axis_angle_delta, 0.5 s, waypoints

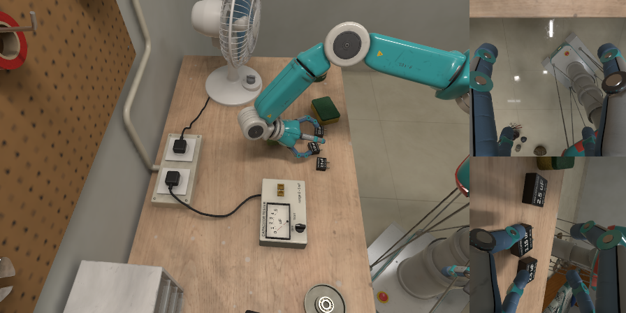R 249 -538 62, -72 44 -53, 4 79 61, 67, tips 0 -40 123, 41 0 123, 0 40 123, -40 0 123. L 416 -49 258, 0 0 -100, 0 -100 0, 126, tips 0 73 123, 73 0 123, 0 -73 123, -73 0 123. Camera 753 -241 814, -32 -45 -83, -77 64 -4

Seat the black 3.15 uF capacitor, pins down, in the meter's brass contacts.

right position: -1.5 0.9 -2.5; rotation: -0.02 0.11 -0.99 1.5; thumb: 0.0 0.0 0.0; index: 0.1 0.0 0.0; middle: 0.0 0.1 -0.1; ring: 0.0 0.0 0.0
left position: 0.0 0.0 0.0
